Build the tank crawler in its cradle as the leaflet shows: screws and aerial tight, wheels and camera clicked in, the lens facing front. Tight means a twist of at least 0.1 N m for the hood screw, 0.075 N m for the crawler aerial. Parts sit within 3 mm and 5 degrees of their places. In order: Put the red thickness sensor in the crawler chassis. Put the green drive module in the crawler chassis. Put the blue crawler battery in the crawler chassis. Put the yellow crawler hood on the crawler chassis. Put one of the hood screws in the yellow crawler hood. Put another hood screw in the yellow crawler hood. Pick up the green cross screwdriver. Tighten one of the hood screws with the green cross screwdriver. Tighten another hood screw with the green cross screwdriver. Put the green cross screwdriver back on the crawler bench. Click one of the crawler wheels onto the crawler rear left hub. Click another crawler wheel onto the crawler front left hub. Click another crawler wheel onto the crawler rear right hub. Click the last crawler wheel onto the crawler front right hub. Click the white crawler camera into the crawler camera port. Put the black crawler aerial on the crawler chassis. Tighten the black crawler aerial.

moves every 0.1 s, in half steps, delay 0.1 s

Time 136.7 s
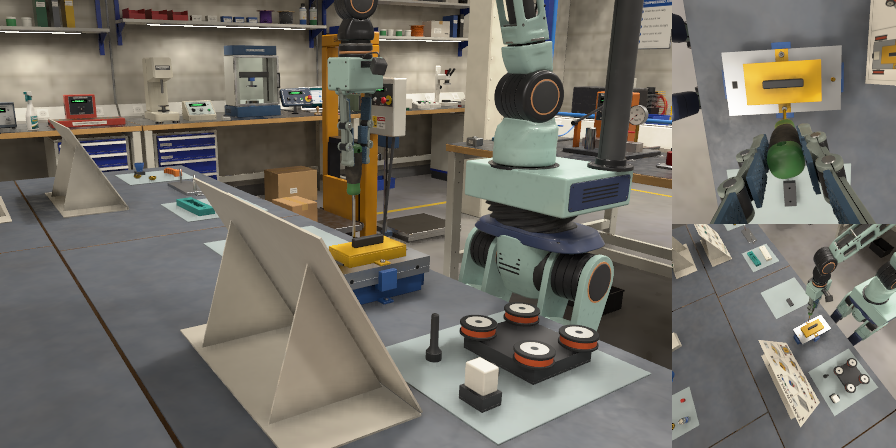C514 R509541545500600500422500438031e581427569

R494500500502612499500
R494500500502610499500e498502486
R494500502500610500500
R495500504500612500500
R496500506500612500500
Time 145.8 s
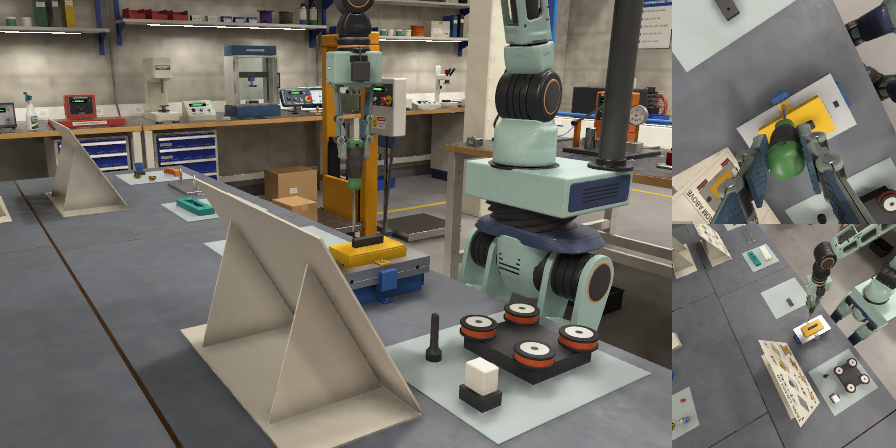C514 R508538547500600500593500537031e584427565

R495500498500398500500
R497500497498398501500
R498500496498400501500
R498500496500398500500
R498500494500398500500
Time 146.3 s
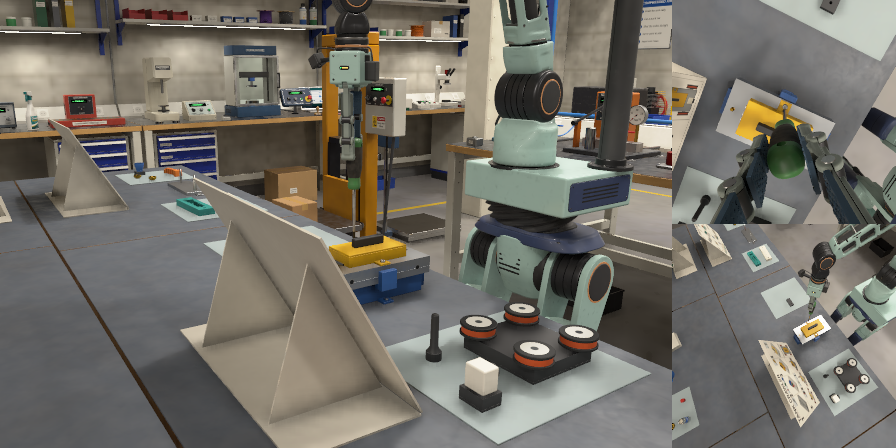C514 R507538546500600499522501598031e583427565

R500500494500398500500
R500498496500398500500
R500498496500402500500
R502500495500418500500
R503500497500436500500
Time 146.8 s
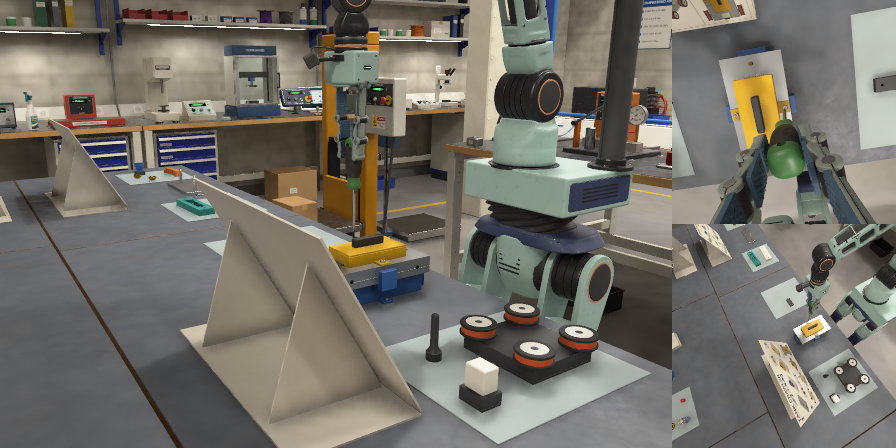C514 R507538545500600500433500574031e582427566

R502498499500464500500
R501500502500488500500
R500500500
hold
R500500500
R500508500
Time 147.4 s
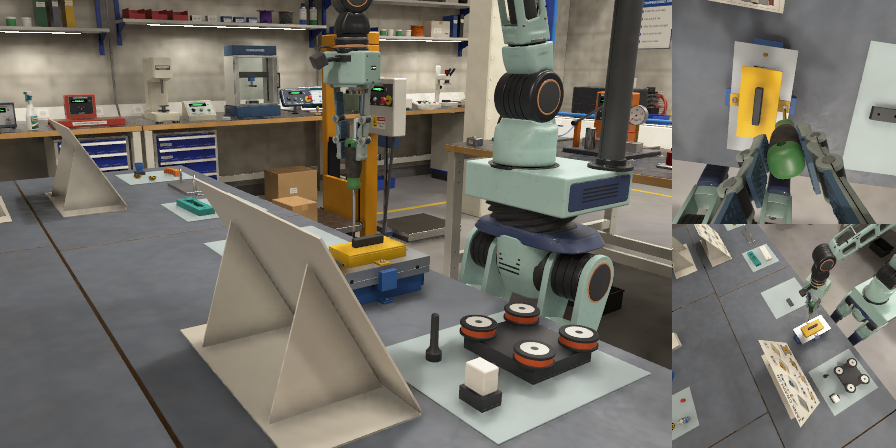C514 R508538545500600500418500557031e582427566

R502514499500504500500
R500510500500514500500
R500502500500526500500
R500500500500540500500
R498500501502548499500
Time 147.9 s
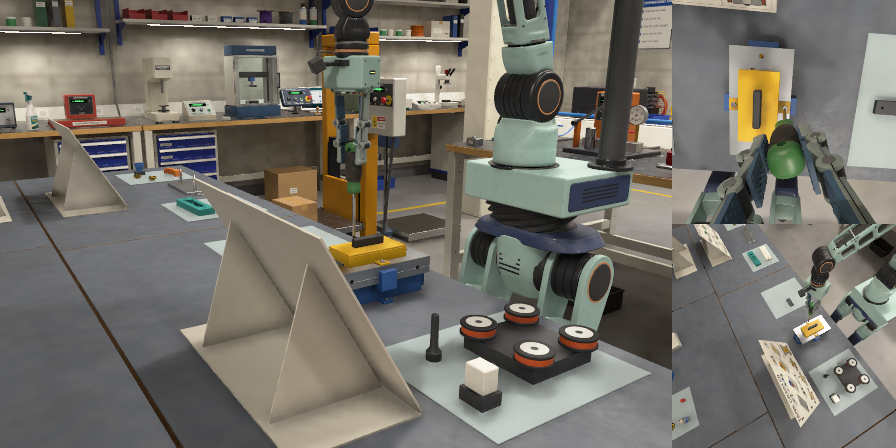C514 R508540545500600500424500565031e581427566

R498500501502544499500
R500498500500534500500
R500498500500518500500
hold
R500500500500500500500
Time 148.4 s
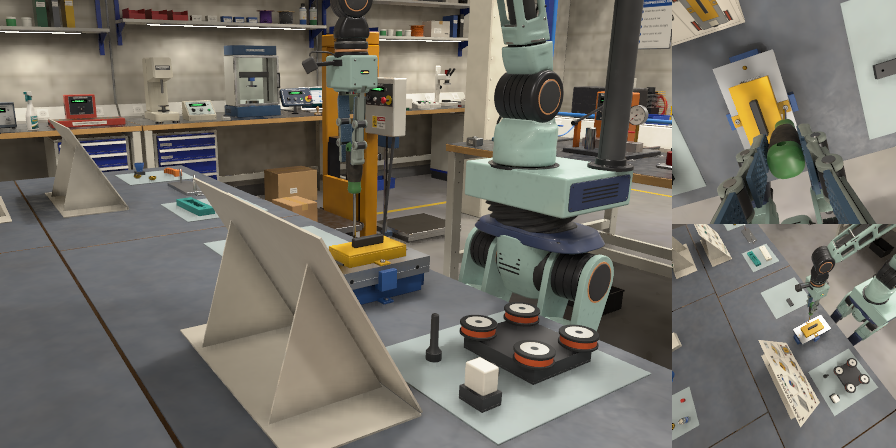C514 R507540545500600500451500587031e581428565

hold
R501500502500502500500
R498500501500512500500
R498500501500524500500
R500500500500536500500
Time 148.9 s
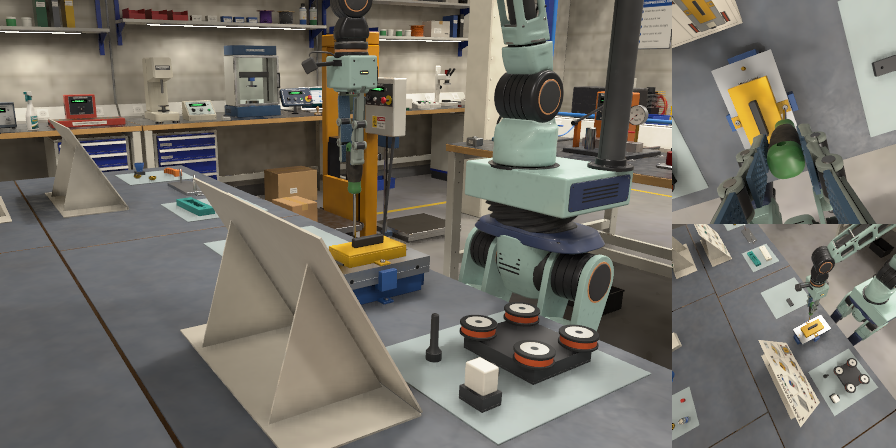C514 R507540545500600500455500589031e581428565

R501500502500542500500
R501498502500538500500
R500498500500530500500
R500500500501516502500
hold
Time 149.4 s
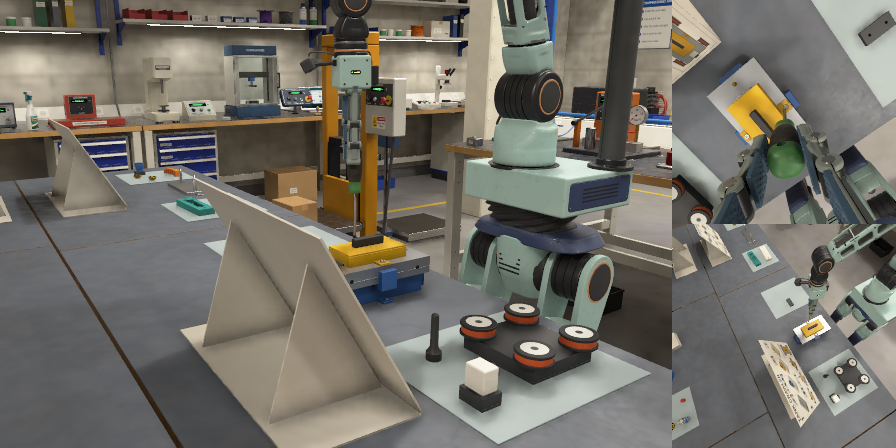C514 R507540545501600500487500599031e581428565

R500500500500500500500
hold
R500500500500502500500
R501498502500512500500
R501498502500524500500
